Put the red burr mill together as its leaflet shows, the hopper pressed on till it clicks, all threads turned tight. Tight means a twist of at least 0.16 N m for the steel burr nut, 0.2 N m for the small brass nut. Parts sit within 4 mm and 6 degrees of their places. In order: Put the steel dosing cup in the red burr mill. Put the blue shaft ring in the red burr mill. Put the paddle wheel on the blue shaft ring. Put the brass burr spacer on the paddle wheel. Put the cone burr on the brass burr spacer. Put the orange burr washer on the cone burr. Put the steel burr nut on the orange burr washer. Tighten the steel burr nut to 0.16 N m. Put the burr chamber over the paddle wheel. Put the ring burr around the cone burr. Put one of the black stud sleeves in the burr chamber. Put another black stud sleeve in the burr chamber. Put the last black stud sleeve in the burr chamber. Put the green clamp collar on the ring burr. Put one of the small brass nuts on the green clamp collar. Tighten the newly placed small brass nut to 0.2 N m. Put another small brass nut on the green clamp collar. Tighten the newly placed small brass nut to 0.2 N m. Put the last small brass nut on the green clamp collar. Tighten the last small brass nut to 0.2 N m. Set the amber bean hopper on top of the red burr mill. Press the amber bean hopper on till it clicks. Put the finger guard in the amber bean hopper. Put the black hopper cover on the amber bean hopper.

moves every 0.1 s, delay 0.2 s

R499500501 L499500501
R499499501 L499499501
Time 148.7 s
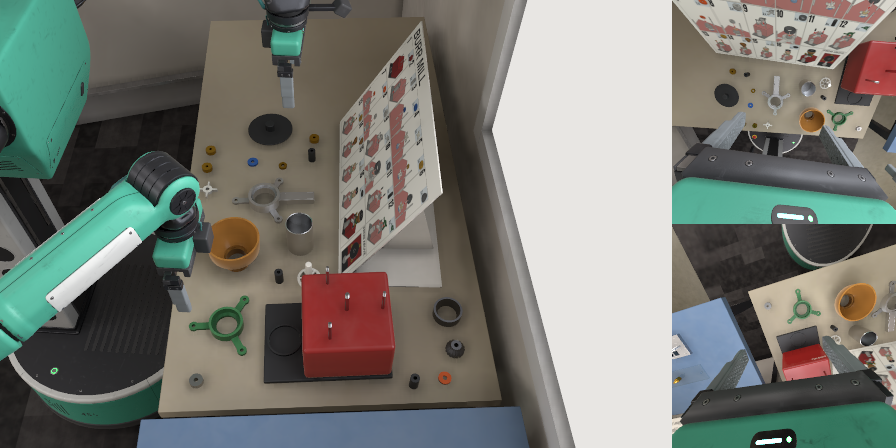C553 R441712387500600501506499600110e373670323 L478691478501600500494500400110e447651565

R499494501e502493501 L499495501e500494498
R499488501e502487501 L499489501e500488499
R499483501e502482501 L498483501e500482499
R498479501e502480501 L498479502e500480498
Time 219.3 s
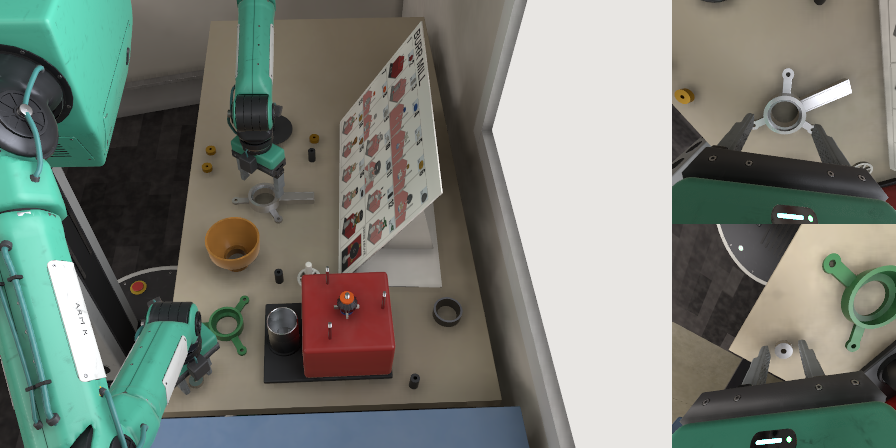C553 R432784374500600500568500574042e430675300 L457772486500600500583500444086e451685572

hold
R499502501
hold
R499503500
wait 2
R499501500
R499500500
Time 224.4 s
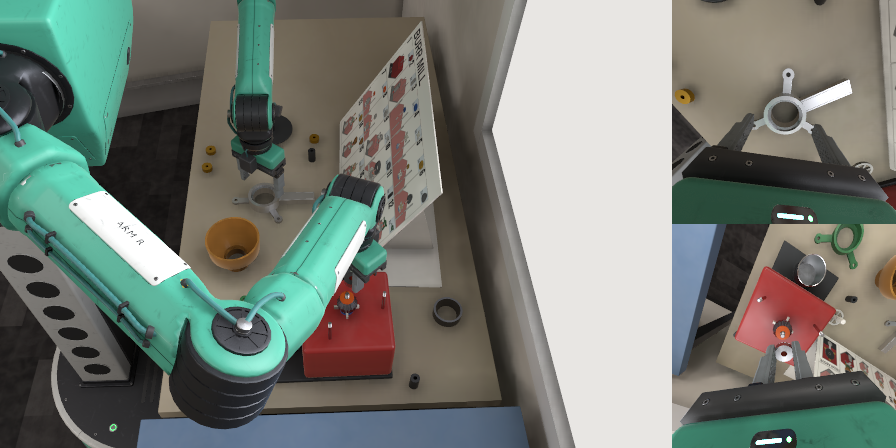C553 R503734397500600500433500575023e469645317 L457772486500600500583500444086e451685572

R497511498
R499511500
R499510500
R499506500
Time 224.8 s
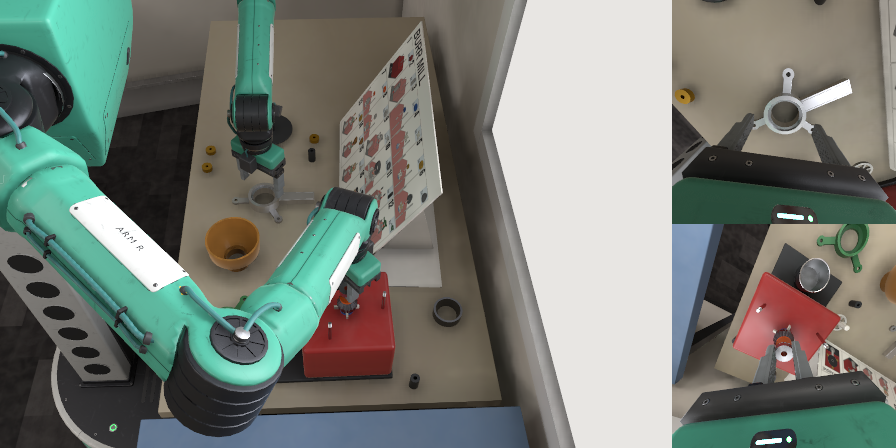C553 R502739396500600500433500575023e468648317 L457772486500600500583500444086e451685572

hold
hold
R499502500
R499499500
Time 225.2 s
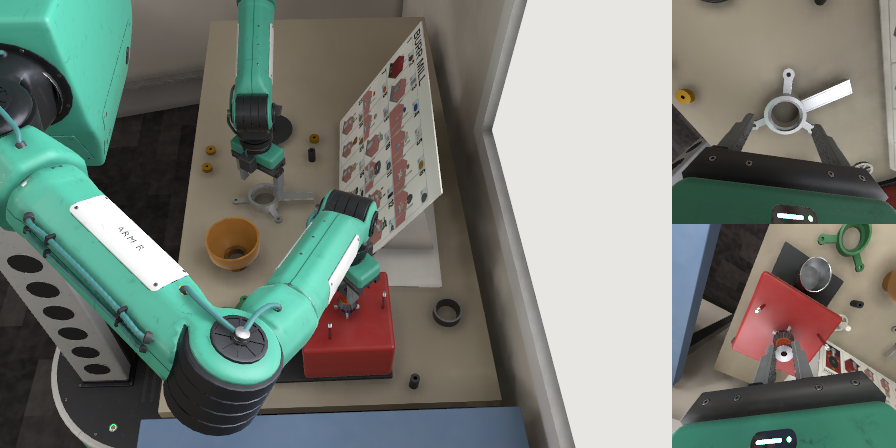C553 R502740396500600500433500575023e468648317 L457772486500600500583500444086e451685572

R499499499
R499499498
R498502499
R499505500
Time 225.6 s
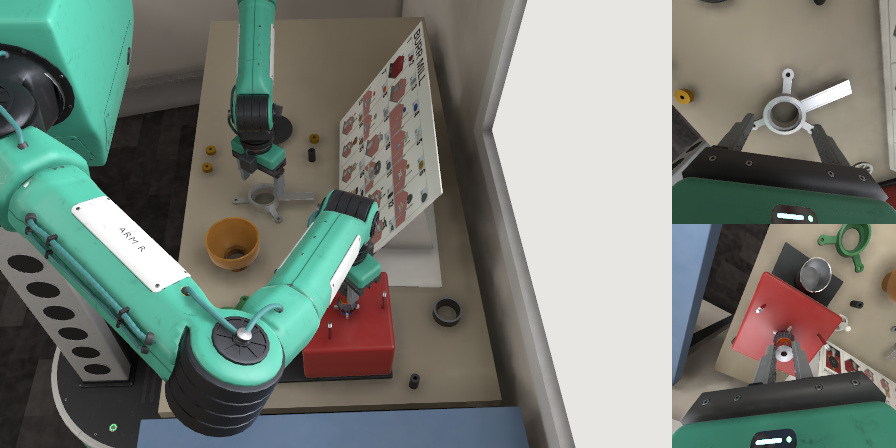C553 R502739395500600500433500575023e468648317 L457772486500600500583500444086e451685572

R499505500
hold
hold
R499502500
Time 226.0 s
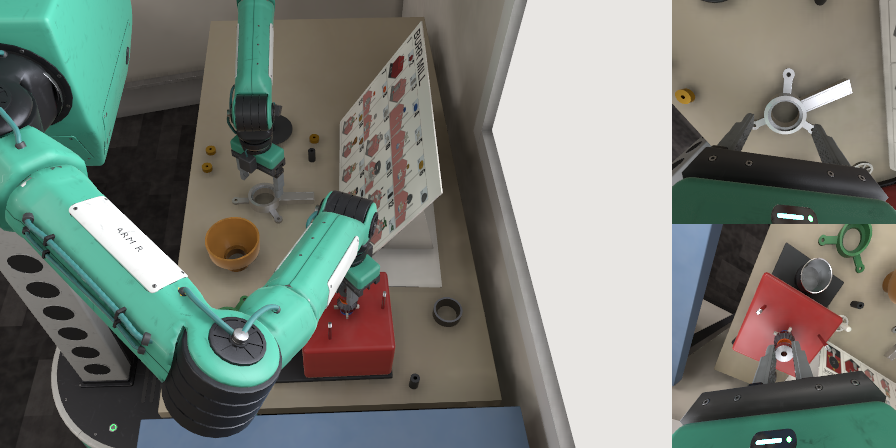C553 R502740395500600500433500575023e468648317 L457772486500600500583500444086e451685572

R499499500
R499499501
R500499502
R500503502
R500505501
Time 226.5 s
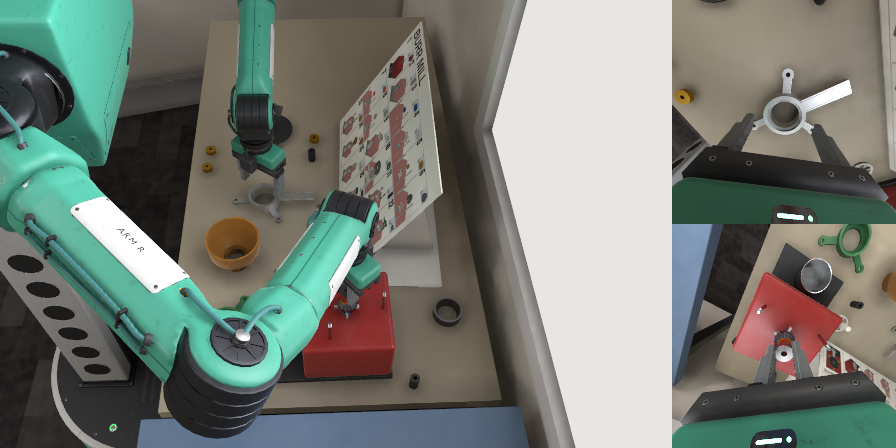C553 R502739396500600500433500575023e468648317 L457772486500600500583500444086e451685572

R499505500
hold
hold
R498500500
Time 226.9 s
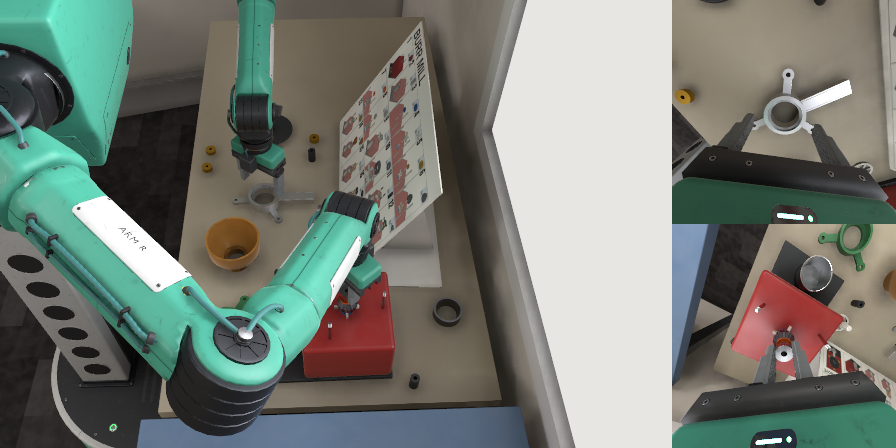C553 R502741396500600501433500575024e468649317 L457772486500600500583500444086e451685572

R498500500500501500500
R498500500500511500500
R498500500500523500500e501499501
R498500500500536500500
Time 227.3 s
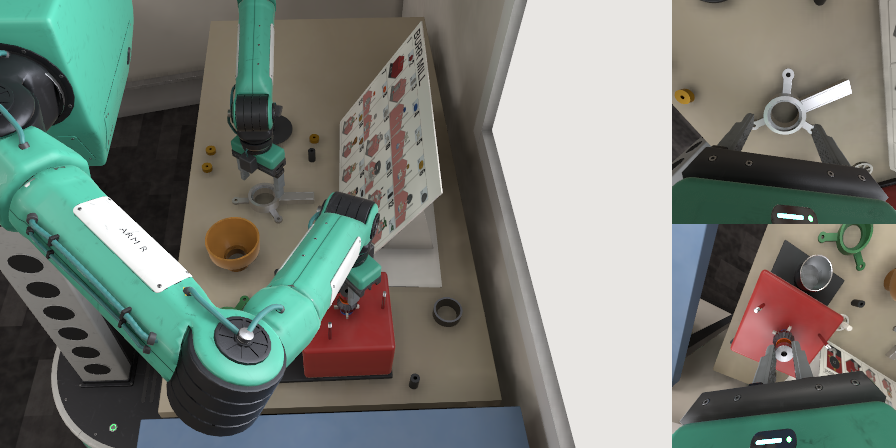C553 R502741396500600501438500579023e468649317 L457772486500600500583500444086e451685572

R498500500500547500500
R498500500500552500500
R498500501500552500500
R498500501500554500500
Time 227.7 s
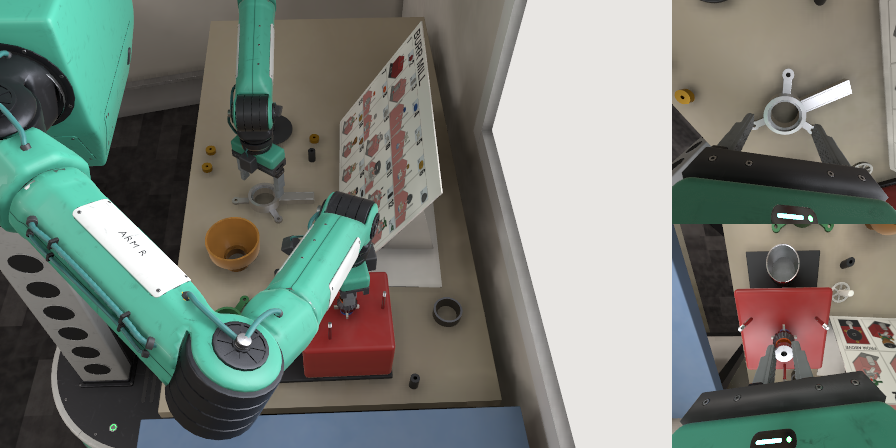C553 R502741396500600500498500600023e467652317 L457772486500600500583500444086e451685572

R498500501500553500500e499504500
R498500501500553500500
R499500501500553500500
R499500501500553500500
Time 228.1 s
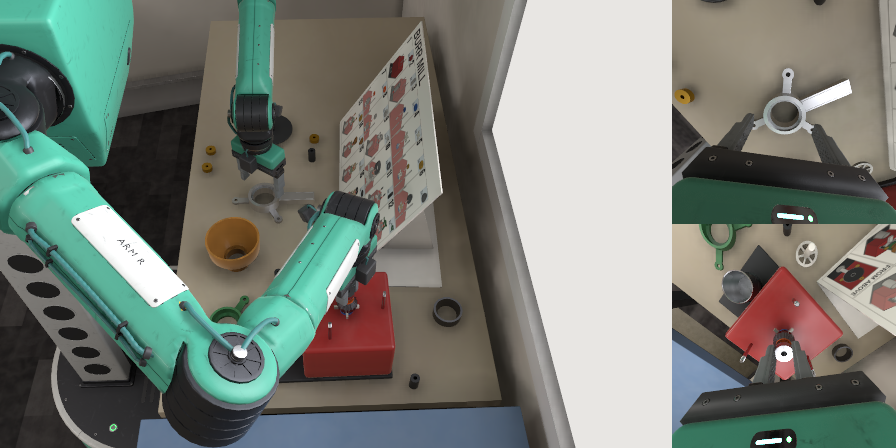C553 R502741396500600500571500571023e466655316 L457772486500600500583500444086e451685572

R499500501500553500500
R499500501500553500500
R499500501500552499500e498505500
R499500500500552499500
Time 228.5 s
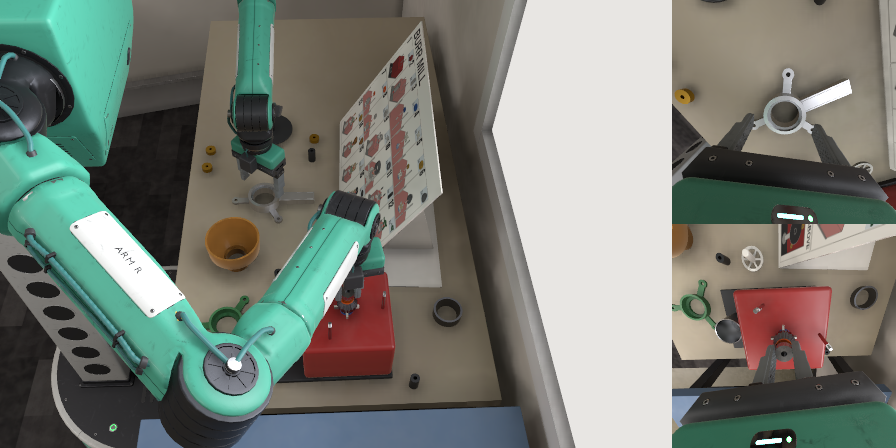C553 R502741396500600500600500499023e464659316 L457772486500600500583500444086e451685572

R500500500500552500500
R500500500500552500500
R500500500500552499500
R500500500500552499500e498506500
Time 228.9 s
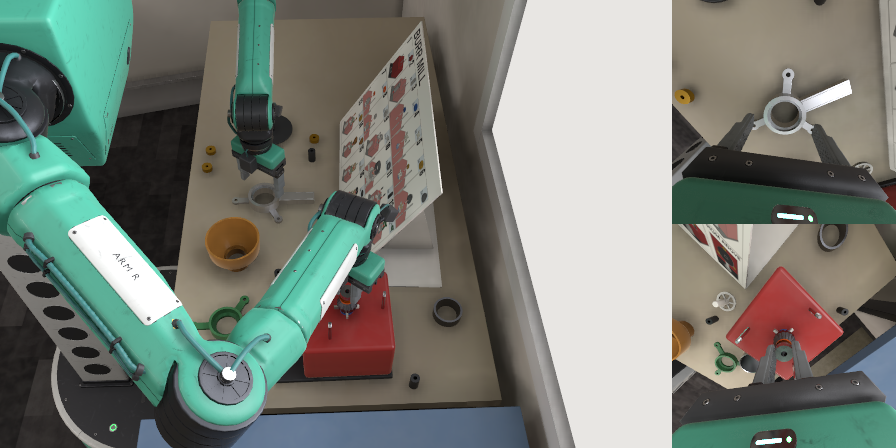C553 R503741396500600500569501428023e462663315 L457772486500600500583500444086e451685572

R500500500500552500500
R500500499500553500500
R500500499499553499500
R499500499499553499500e497506501
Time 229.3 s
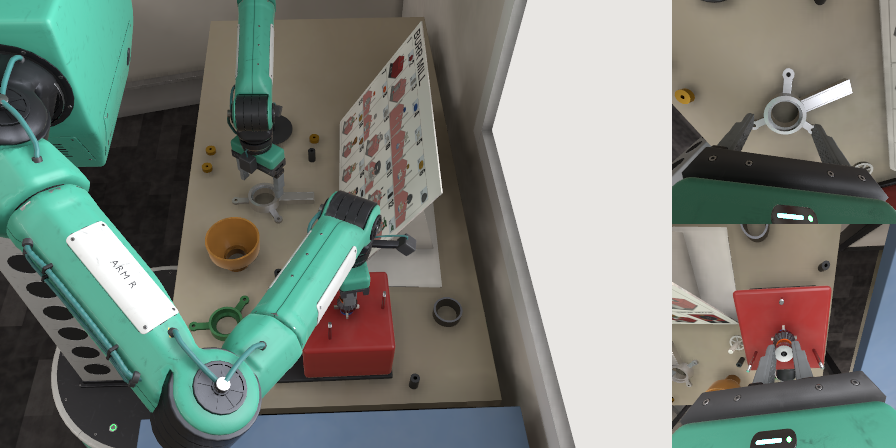C553 R503741396500600501497501400023e460667315 L457772486500600500583500444086e451685572

R499500499500552499500
R499500499500553500500
R499500499500552500500
R499500499499552499500e497508501
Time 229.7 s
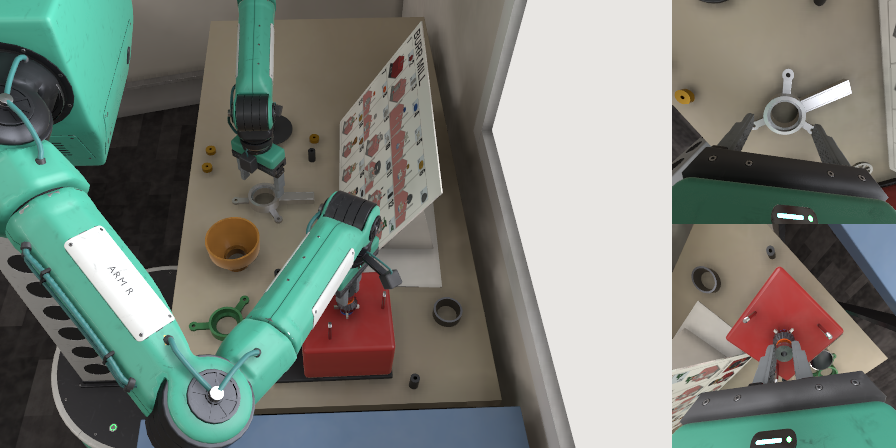C553 R503741396500600501426500432023e458671315 L457772486500600500583500445086e451685572

R499500499499550499500
R499500499500542500500
R499500499500529500511
R499500499500506500500
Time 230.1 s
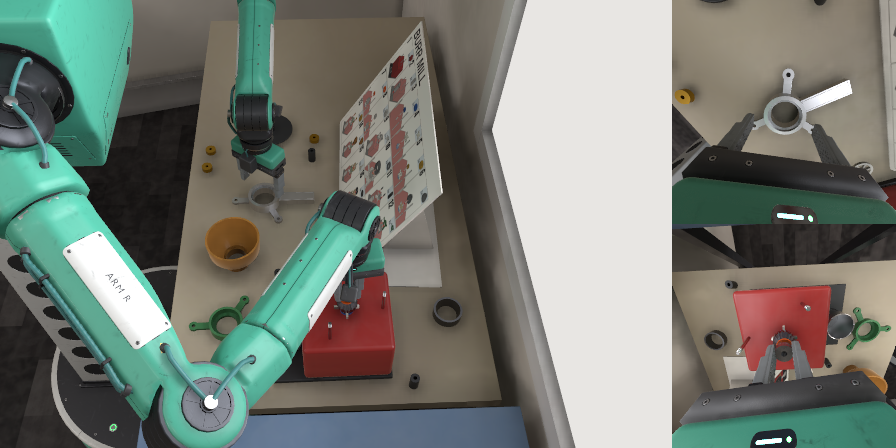C553 R502741396500600501400500497023e456675316 L457772486500600500583500444086e451685572

R499500499500483500500
R498500500500465500500e506490500
R499500501500453500500
R499500501500448500500
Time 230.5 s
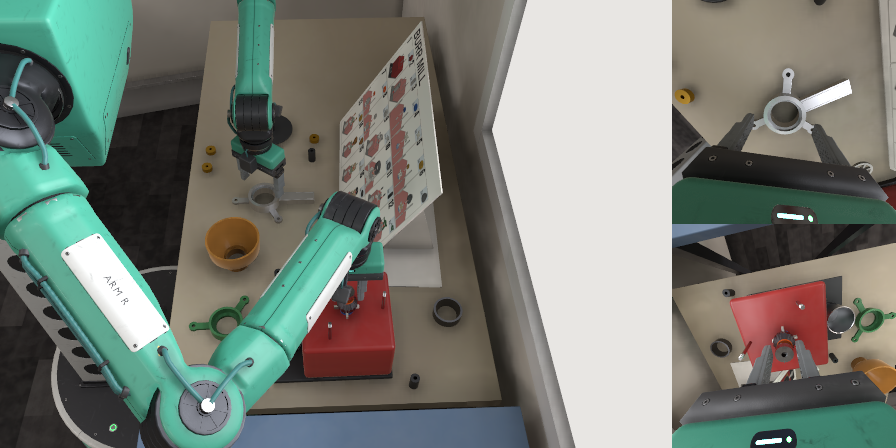C553 R502741396500600500402500481034e456674315 L457772486500600500583500444086e451685572

R499500501500448500500
R499500500500449500500
R499500500500449500500e507488500
R499500501500449500500
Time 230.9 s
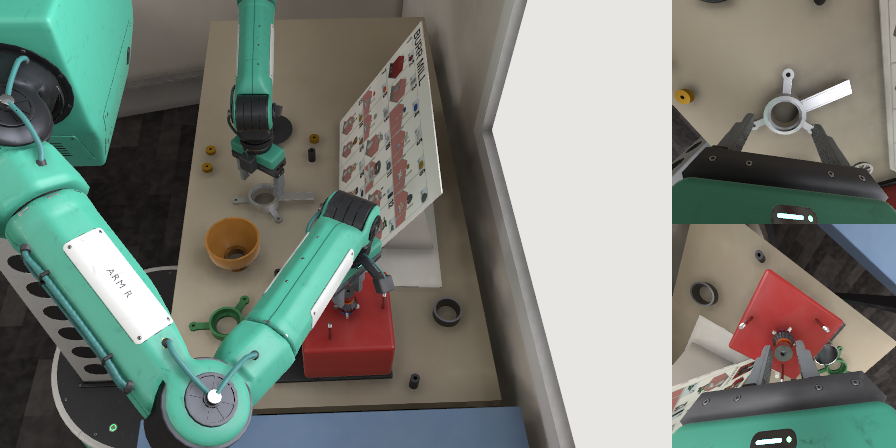C553 R502741396500600500444500417034e458670315 L457772486500600500583500444086e451685572

R499500501500449500500
R499500501500448500500
R499500500500449500500e506489501
R499500500500449500500
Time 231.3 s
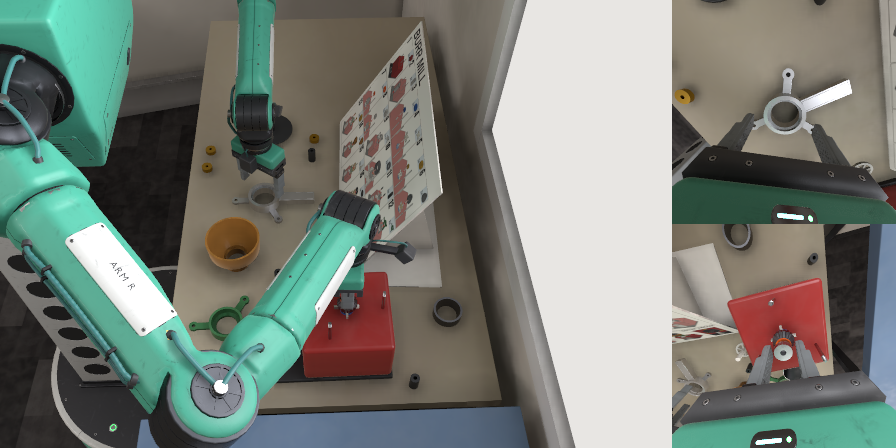C553 R502741396500600500519500402034e461666315 L457772486500600500583500444086e451685572

R499500500500448500500
R499500501500449500500
R499500501500448500500
R500500500500448500500e506488502
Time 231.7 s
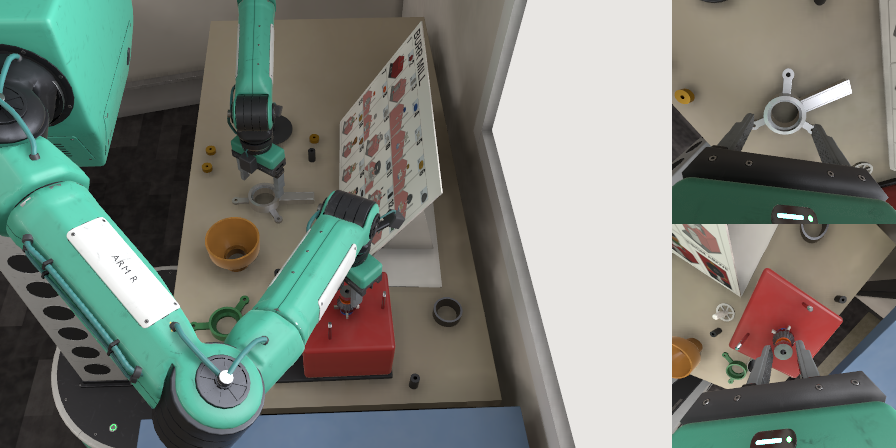C553 R502741396500600500582500443034e462662315 L457772486500600500583500444086e451685572

R499500500500448501500
R499500501500449501500
R499500500500449500500
R500500500500448500500
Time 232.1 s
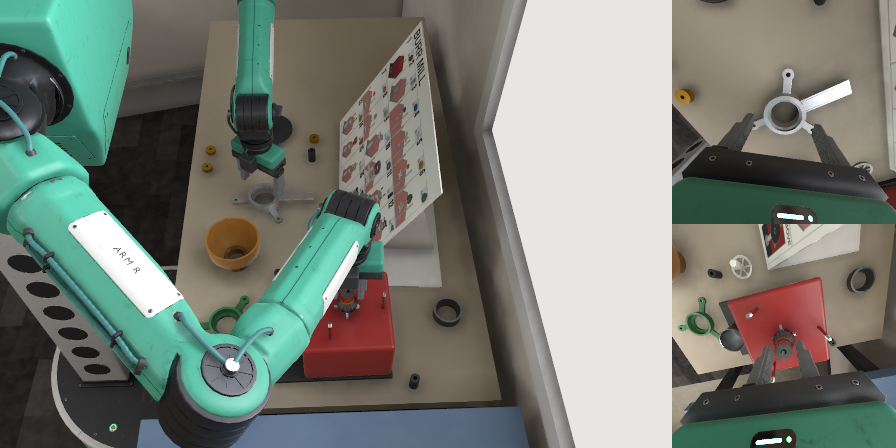C553 R502740396500600500598500517034e464658316 L457772486500600500583500444086e451685572

R499500500500448500500
R499500500500448500500e506489503
R499500500500449500500
R499500501500449500500
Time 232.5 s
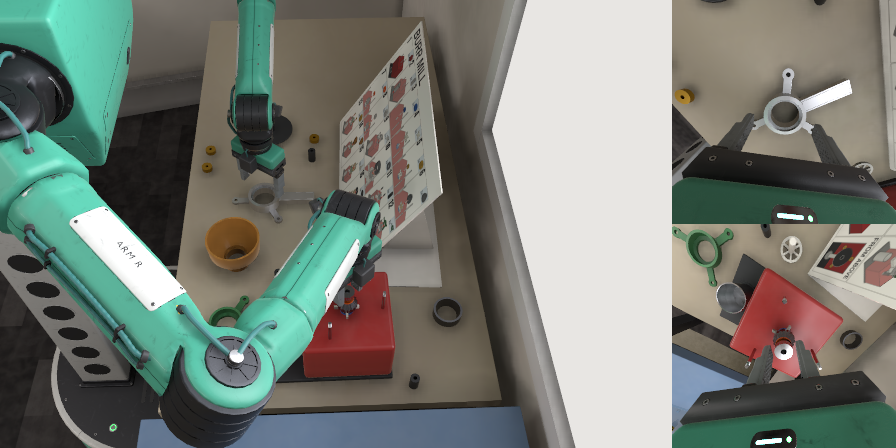C553 R503740396500600500557500582034e466654316 L457772486500600500583500444086e451685572

R499500501500448500500
R499500501500448500500
R499500500500450500500
R499500500499459500500e506489504
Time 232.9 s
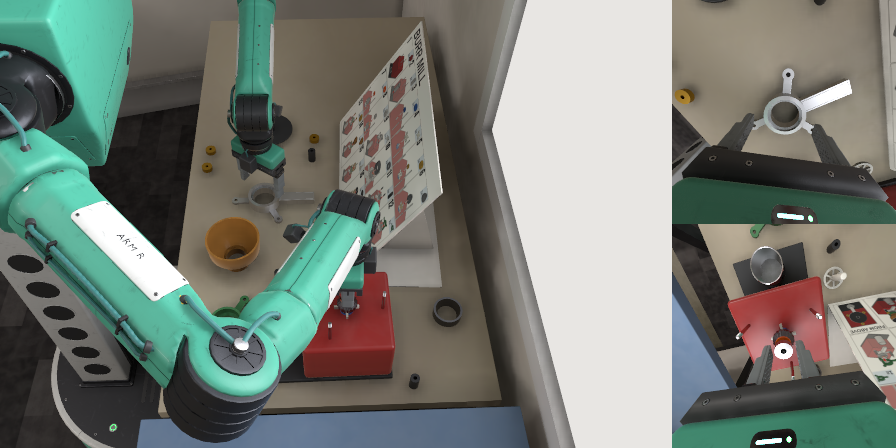C553 R503740396500600501484500599034e467651317 L457772486500600500583500444086e451685572

R499500500499471500500
R499500501500484500500
hold
hold
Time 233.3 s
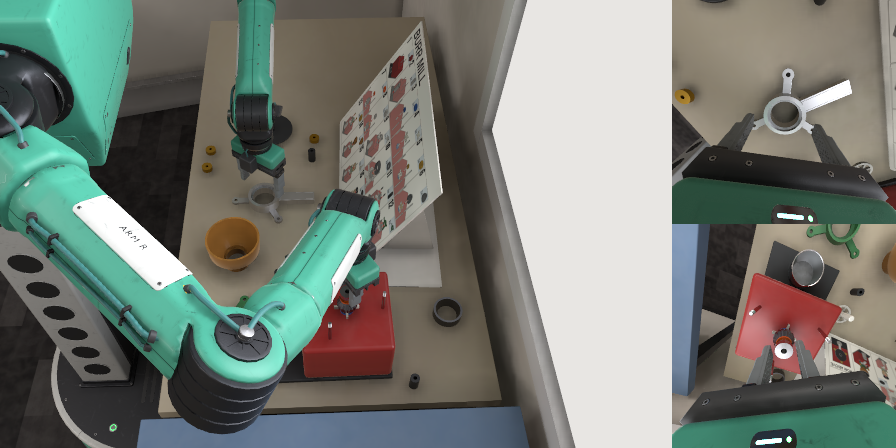C553 R503740396500600500441500581034e469648318 L457772486500600500583500444086e451685572

R499501500500511500474
R499501500500524500500
R499501500500538500500
R499500500500548500500
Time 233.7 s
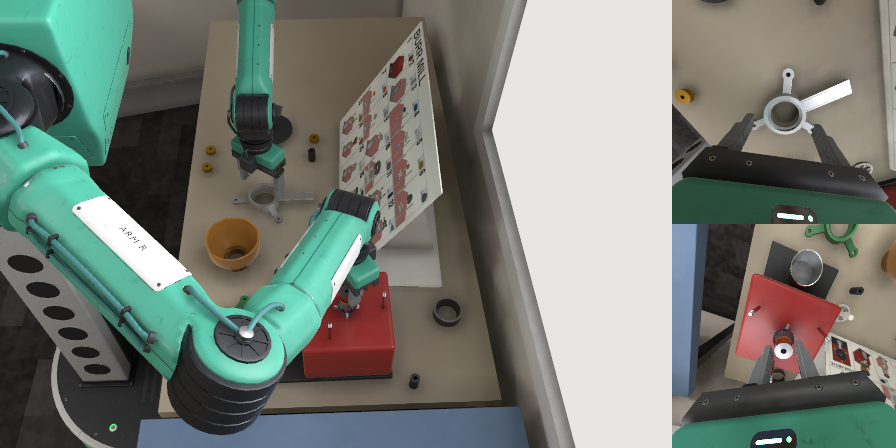C553 R503740396500600500455500590025e468649317 L457772486500600500583500444086e451685572

R499500500500553500500
R499500501500553500500e498506499
R499500501500553500500
R499500501500553500500
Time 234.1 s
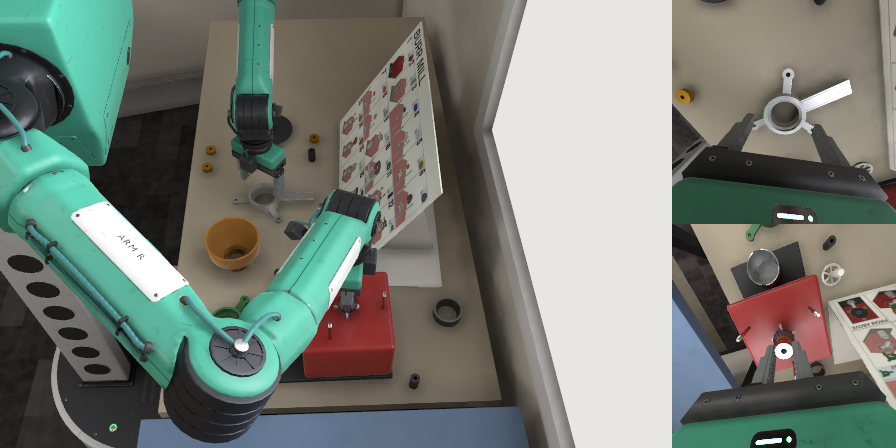C553 R503740396500600500529500596024e467653317 L457772486500600500583500444086e451685572

R499500501500553499500
R499500501500553499500e498506500
R499500501500553500500
R500500501500553500500
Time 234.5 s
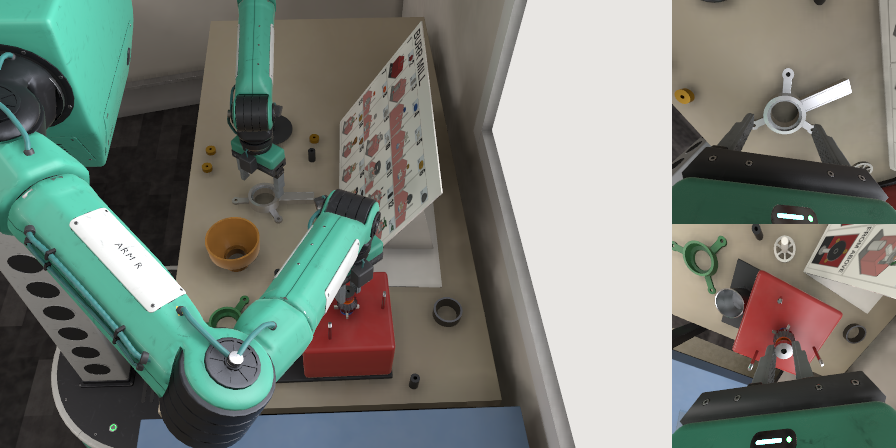C553 R503740396500600500589500546024e465656316 L457772486500600500583500444086e451685572

R500500501500553499500
R500500501500553499500e497506499
R500500501500553499500
R500500501500553499500
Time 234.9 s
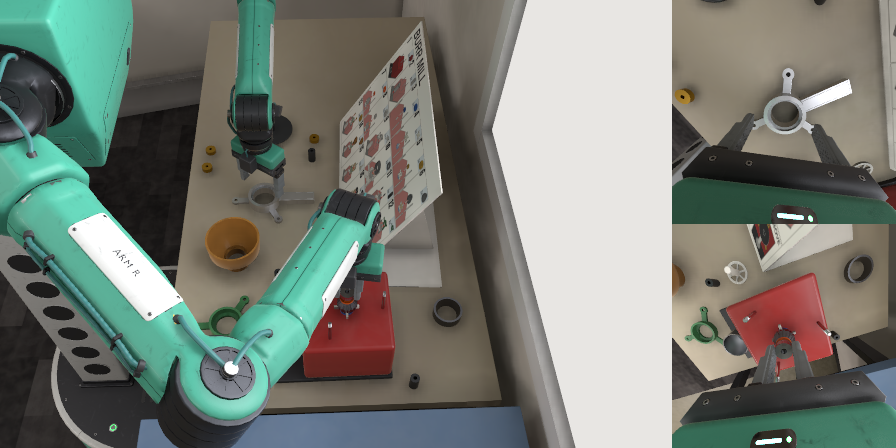C553 R502740396499600500595501468024e463660316 L457772486500600500583500444086e451685572

R500500501500552499500
R500500501500552499500e498505500
R500500501500553499500
R500500501500553499500
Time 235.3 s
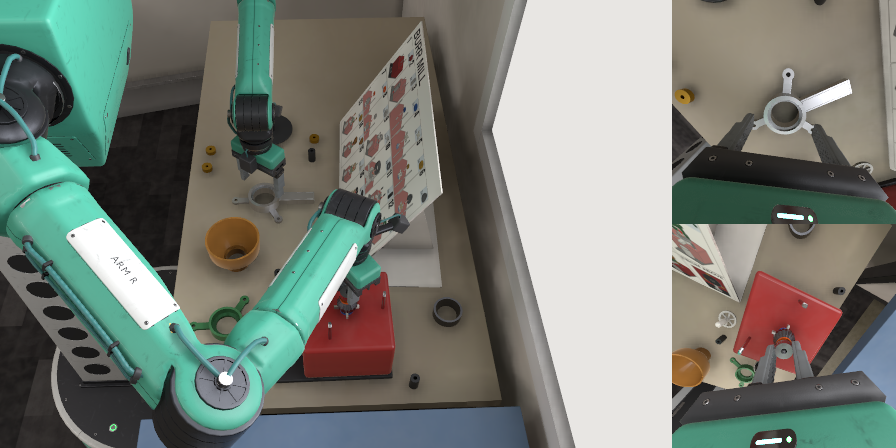C553 R502740396499600500542501409024e462664315 L457772486500600500583500444086e451685572

R500500500500552499500
R500500500499552499500
R500500500499553499500e498507502
R500500500500553499500
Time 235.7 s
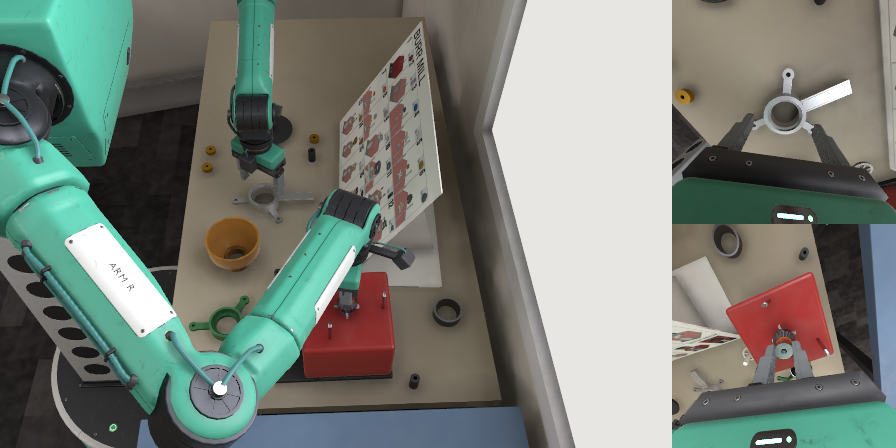C553 R502740396499600500465500406024e459668315 L457772486500600500583500445086e451685572

R500500500500553499500
R500500500500551499500
R500500500500542499500e499505501
R500500500500530500500
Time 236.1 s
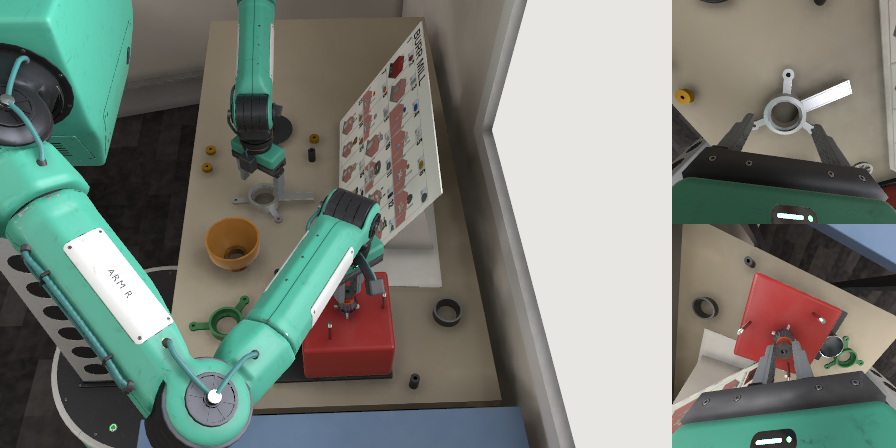C553 R502740396500600500409500459024e457672316 L457772486500600500583500444086e451685572

R500500500500516500500
R500500500500506499500
hold
hold
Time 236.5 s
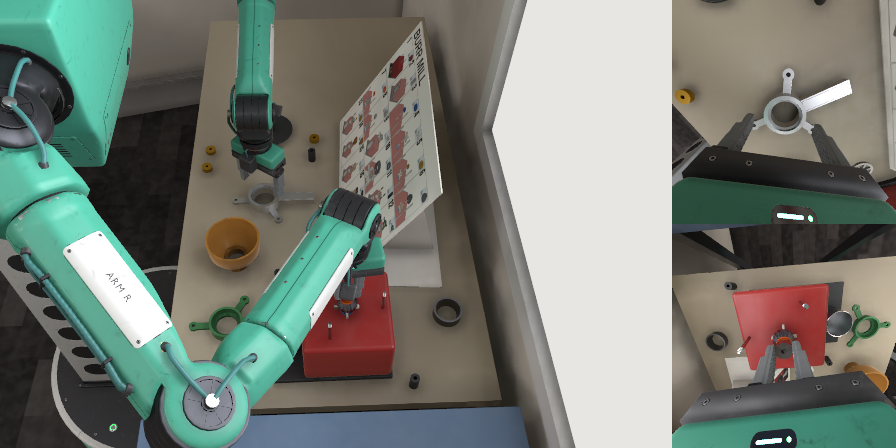C553 R502740396500600500401500487024e457673316 L457772486500600500583500444086e451685572

R500500500500488500510
R500500500500475500500
R499501500500462499500
R499501500500452500500
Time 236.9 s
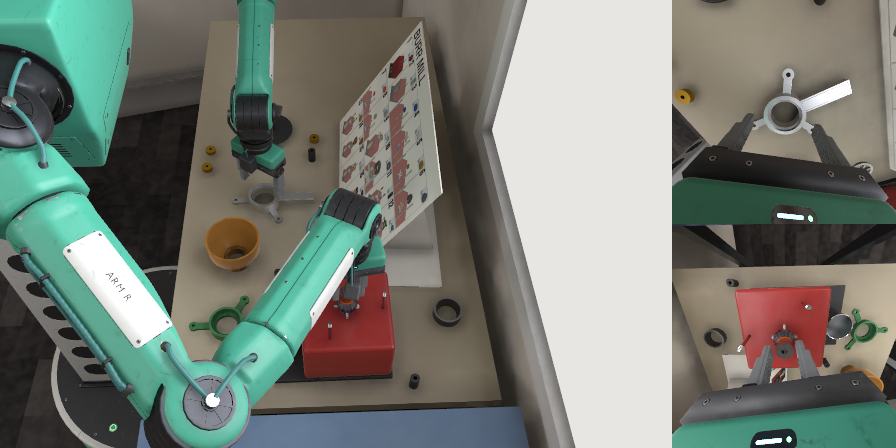C553 R503740396499600500405500470034e458672316 L457772486500600500583500444086e451685572

R498501500500448500500e507488501
R499500500500447500500
R499500500500447500500
R499500500500447500500
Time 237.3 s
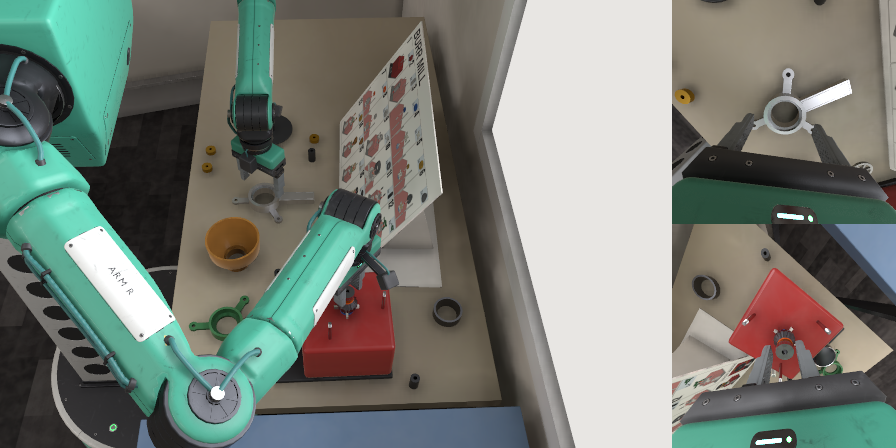C553 R503740396500600500451500413034e459668315 L457772486500600500583500445086e451685572

R499500500500448500500
R499500501500447500500e507487501
R499501501500447500500
R499500501500447500500
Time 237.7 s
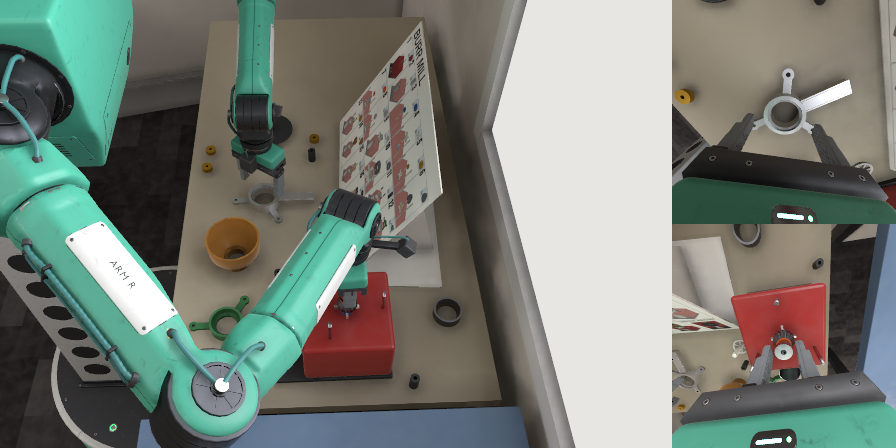C553 R503740396500600500529500404034e461664315 L457772486500600500583500444086e451685572

R499500500500448500500
R499500500500447500500
R499500500500447501500
R498501500499447501500e506489502
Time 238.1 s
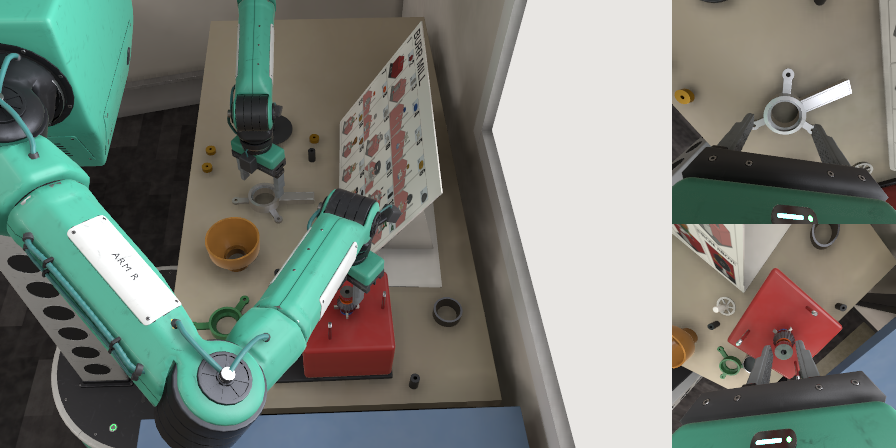C553 R503740396501600500589500454034e463661315 L457772486500600500583500444086e451685572

R499501500500447500500
R499500500500448500500
R499500500500447500500
R499500501500447500500
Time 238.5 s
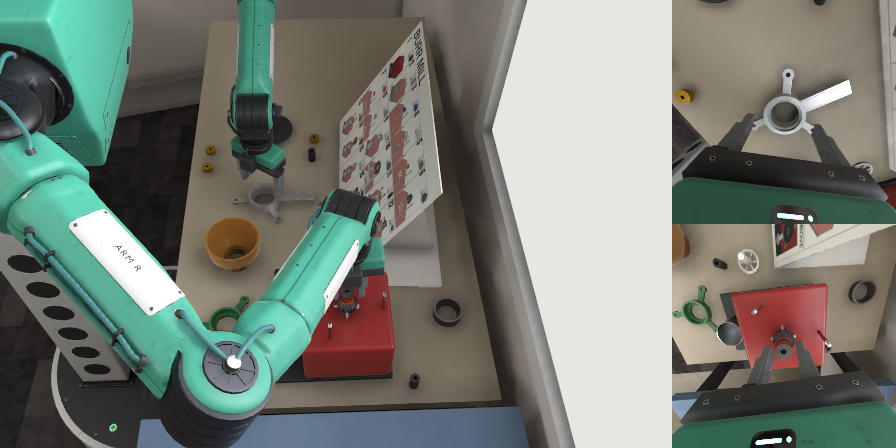C553 R503740396500600500595500532034e465657316 L457772486500600500583500444086e451685572

R499501500500447500500e506489503
R499500500500447501500
R499500500500447501500
R499500500500447500500
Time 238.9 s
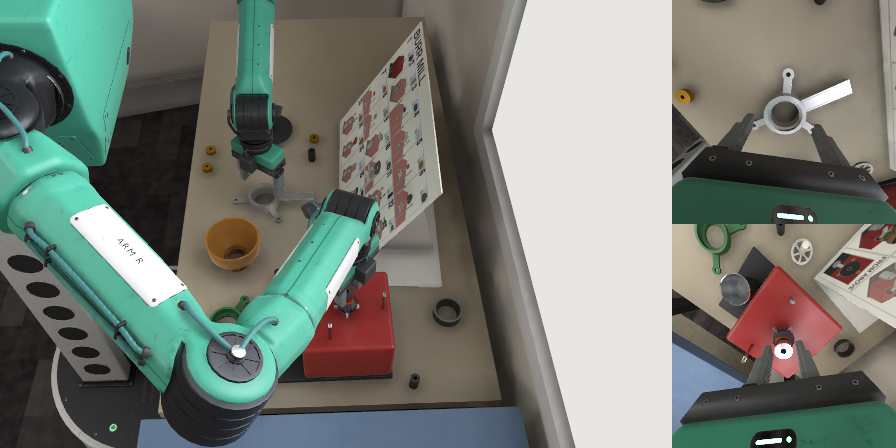C553 R503740396500600500544500590034e467653317 L457772486500600500583500444086e451685572

R499500500500447500500
R499501501500449500500
R500501501500458500500e505491503
R499500500499472500474
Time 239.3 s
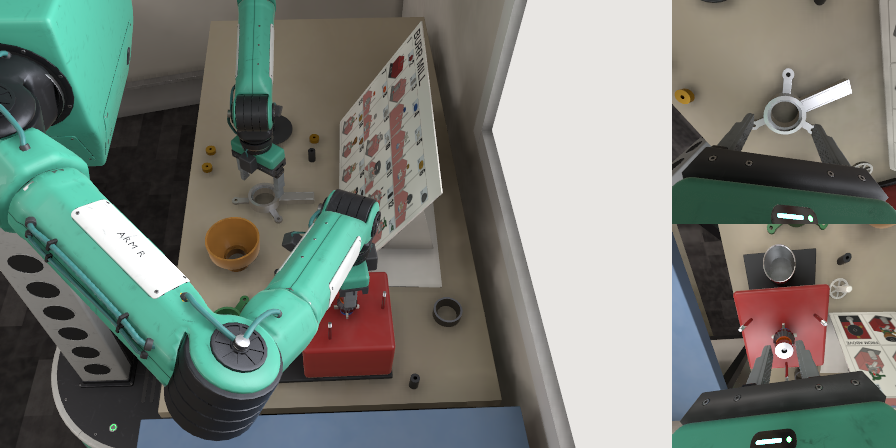C553 R503740396500600501466500594034e468650317 L457772486500600500583500444086e451685572

R499500500499495500500
R499500500500517500500
R499500500500536500500
R499500500500548499500
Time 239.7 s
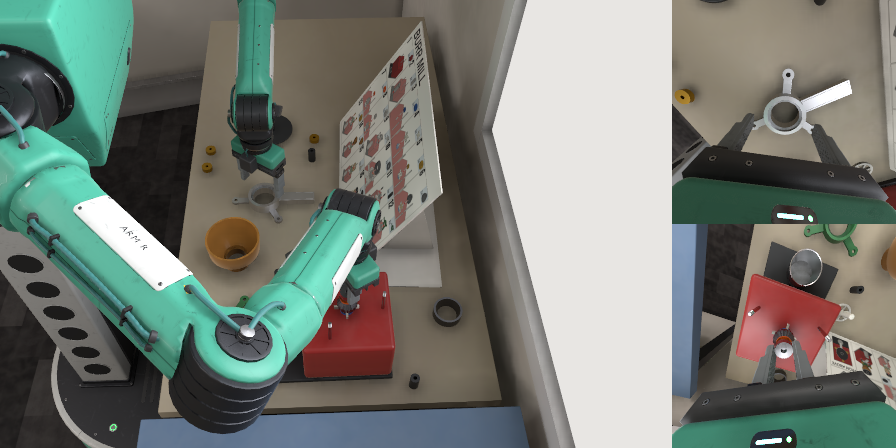C553 R503740396500600500456500590025e468649318 L457772486500600500583500444086e451685572

R499500500500552499500
R499500500500553500500e498505499
R499500501500553500500
R499500501500554499500
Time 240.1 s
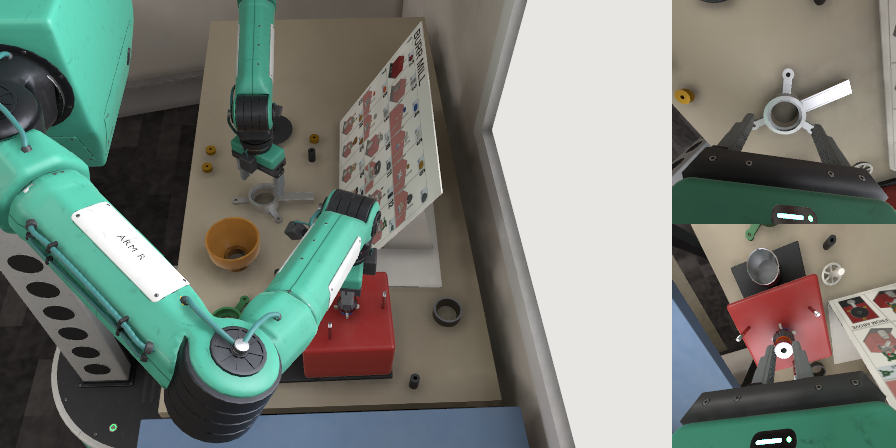C553 R503740396500600500529500596025e467653317 L457772486500600500583500444086e451685572

R499500501500553499500
R499500501500552500500e498506500
R499500501500554499500
R500500501500553499500
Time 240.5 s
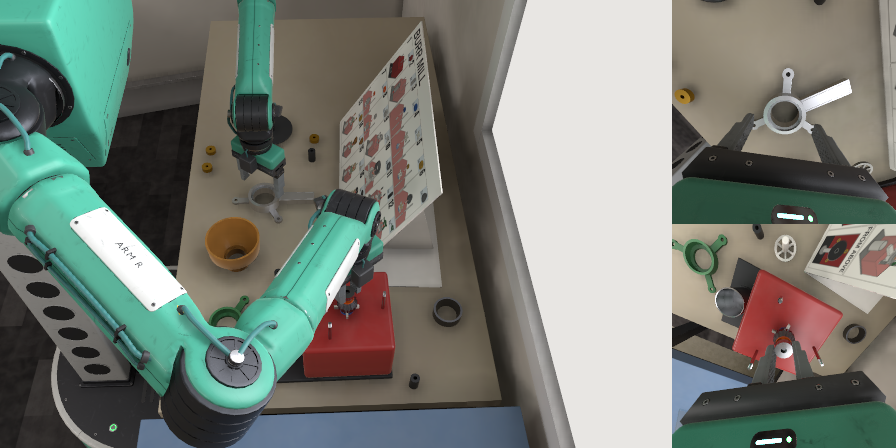C553 R503740396500600500589500546025e465656316 L457772486500600500583500444086e451685572

R500500501501553499500
R500500501501553499500e497506499
R500500501500553499500
R501500501500553499500
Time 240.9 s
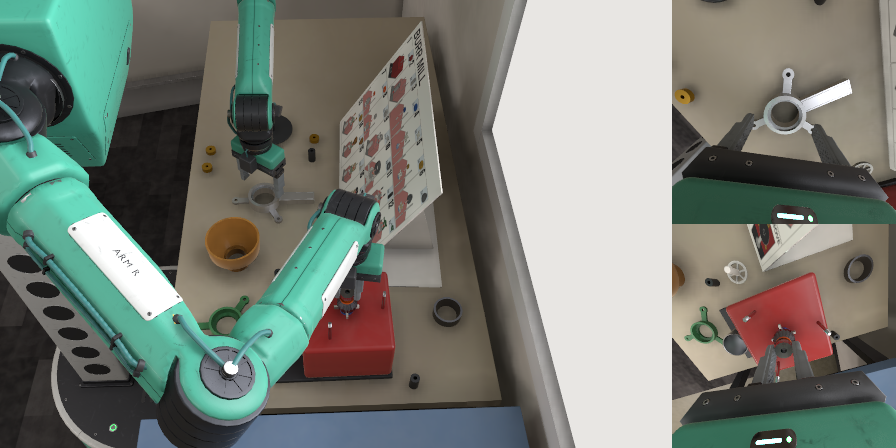C553 R502740396499600500595501467025e463660315 L457772486500600500583500444086e451685572

R501500501500553499500
R501500501500554499500e497507500
R501500501500553498500
R501500501500552498500
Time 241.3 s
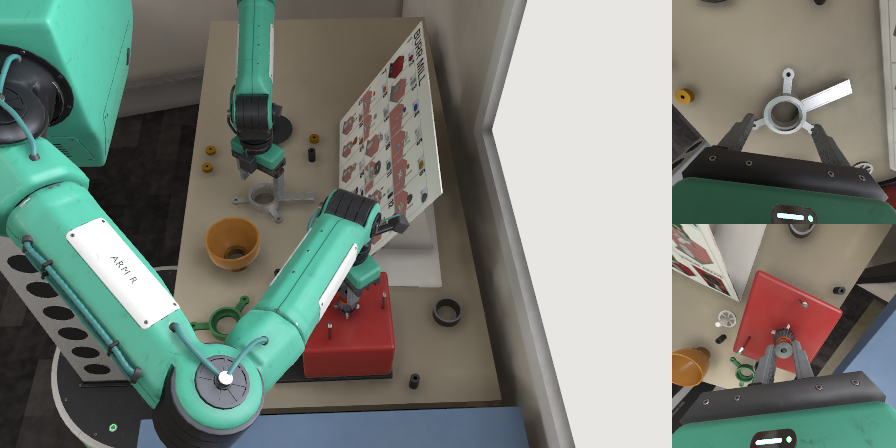C553 R502740396499600500542501409025e462664315 L457772486500600500583500444086e451685572

R501500500500553499500
R500500500500553500500e498506501
R500500500500552500500
R500501500500552499500
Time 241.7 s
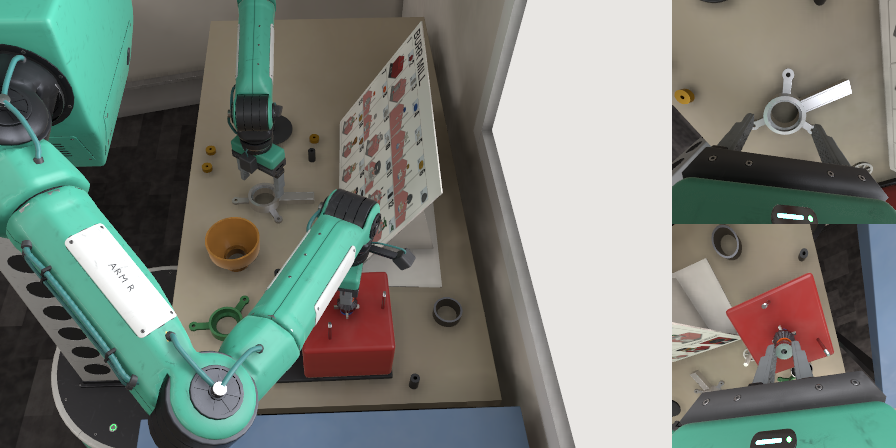C553 R503740396500600500464500407023e460667315 L457772486500600500583500445086e451685572

R500500500499553499500
R500500500500551500500
R500500501500542500500e499505501
R500500501500530499500
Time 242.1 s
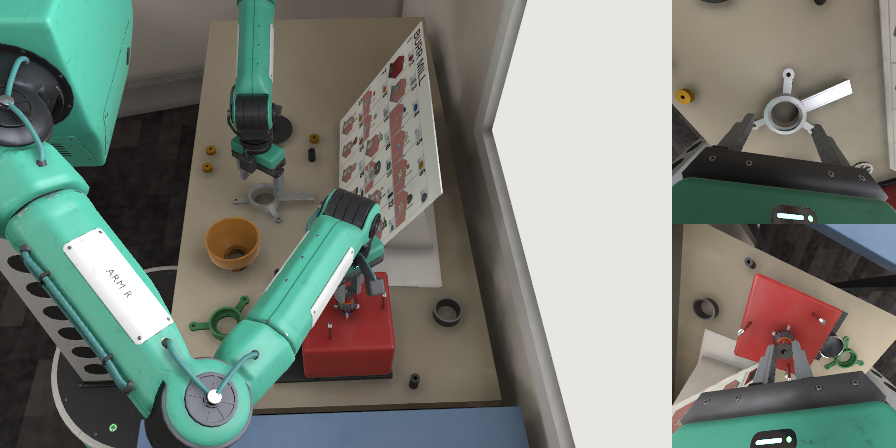C553 R503740396500600500409500459023e457672315 L457772486500600500583500444086e451685572

R500500501500516499500
hold
hold
R500500500500489500511
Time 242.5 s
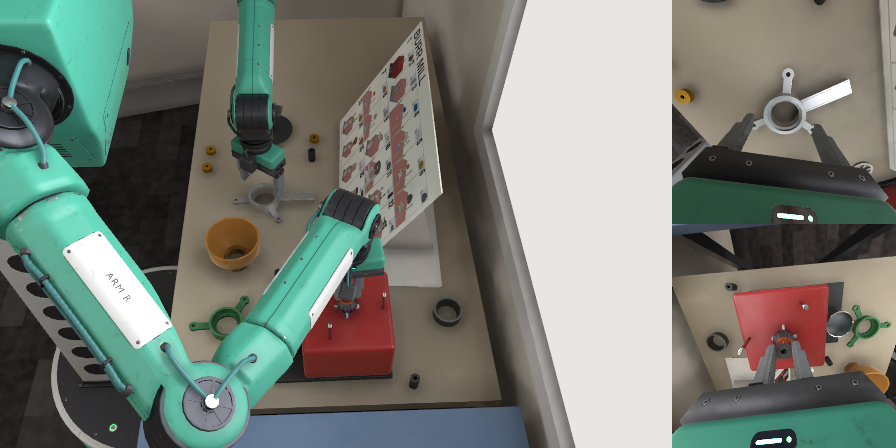C553 R502740396500600500401500487023e457673316 L457772486500600500583500444086e451685572

R500500501500476500500
R500500501500462500500
R499501500500452500500
R498501499500448500500e506487499
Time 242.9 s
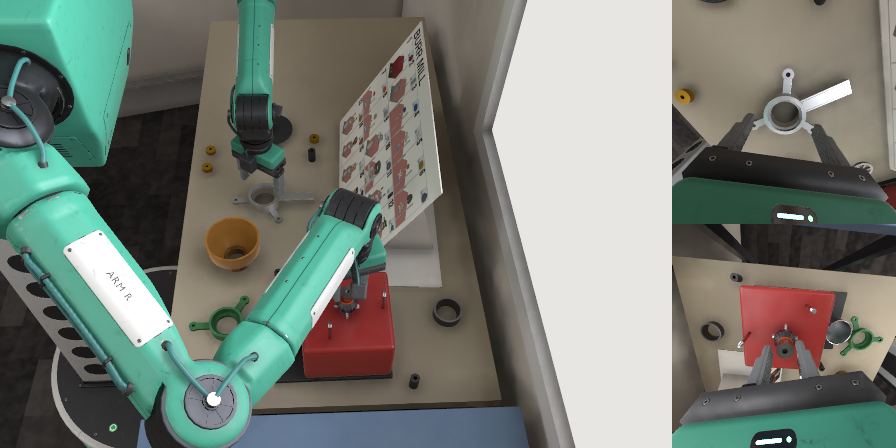C553 R503740396500600500411500455034e458672316 L457772486500600500583500445086e451685572

R498500500500447500500
R499500501500446500500
R499501501500447500500
R499500500500447500500
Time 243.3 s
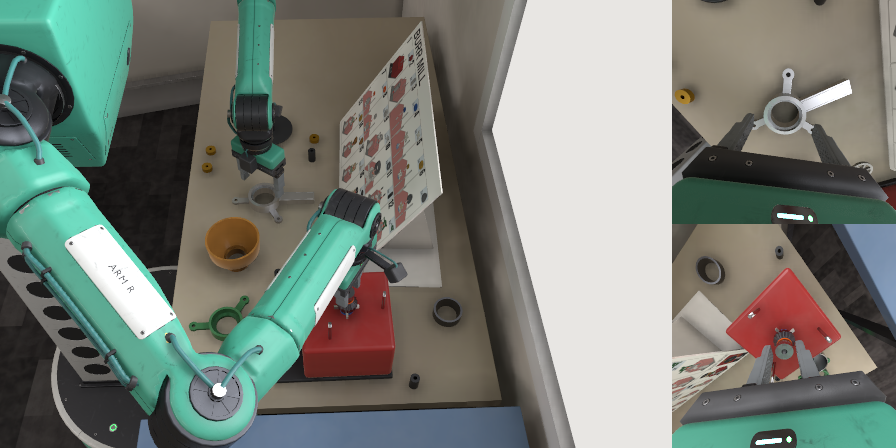C553 R503740396500600500469500405034e460667315 L457772486500600500583500444086e451685572

R499500500500448500500e506488501
R499500500500447500500
R499501500500446501500
R499501500500448501500
